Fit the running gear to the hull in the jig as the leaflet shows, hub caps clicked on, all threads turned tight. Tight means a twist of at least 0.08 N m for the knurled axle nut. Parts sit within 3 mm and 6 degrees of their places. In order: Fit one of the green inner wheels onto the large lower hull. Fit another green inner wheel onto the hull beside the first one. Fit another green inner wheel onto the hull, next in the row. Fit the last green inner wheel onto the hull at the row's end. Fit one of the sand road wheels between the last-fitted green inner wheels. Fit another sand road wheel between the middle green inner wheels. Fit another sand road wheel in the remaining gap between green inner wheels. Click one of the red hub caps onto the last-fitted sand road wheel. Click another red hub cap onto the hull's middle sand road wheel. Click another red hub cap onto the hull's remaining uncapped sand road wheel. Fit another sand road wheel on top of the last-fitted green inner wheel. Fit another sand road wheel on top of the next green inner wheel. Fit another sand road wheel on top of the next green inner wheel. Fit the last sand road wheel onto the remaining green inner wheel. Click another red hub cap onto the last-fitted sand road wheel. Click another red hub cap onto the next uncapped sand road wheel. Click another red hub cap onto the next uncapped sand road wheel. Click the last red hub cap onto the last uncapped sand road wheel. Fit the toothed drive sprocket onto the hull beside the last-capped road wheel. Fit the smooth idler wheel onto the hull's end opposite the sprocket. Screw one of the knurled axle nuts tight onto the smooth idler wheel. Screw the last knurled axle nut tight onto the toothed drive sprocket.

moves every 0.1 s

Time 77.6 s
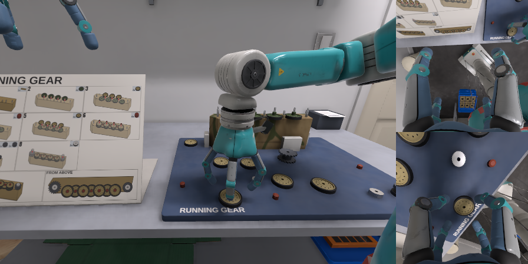C521 R517558320501600500475500403062t500462623i538500623m500538623r462500623e587498338 L451494298500600500573500568126t500573623i573500623m500427623r427500623e415450236 E457521

R499507494
R500503498
hold
hold
R500499500
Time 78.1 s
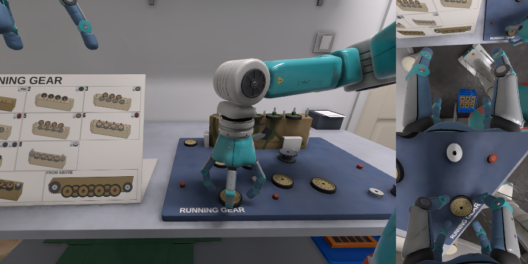C521 R517560319500600500475500403062t500462623i538500623m500538623r462500623e586500338 L451494298500600500573500568126t500573623i573500623m500427623r427500623e415450236 E457521

R501501500
R501503500
R501504500
R501505500
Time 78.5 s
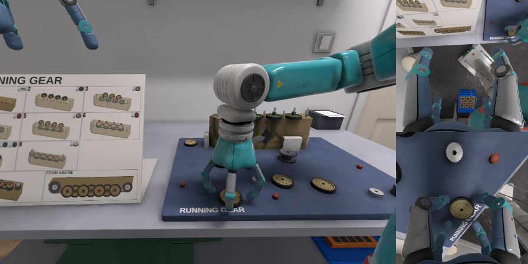C521 R517562319500600500475500403062t500462623i538500623m500538623r462500623e587501338 L451494298500600500573500568126t500573623i573500623m500427623r427500623e415450236 E457521

R501505499
R501504499
R501504500
R500504500501499500500
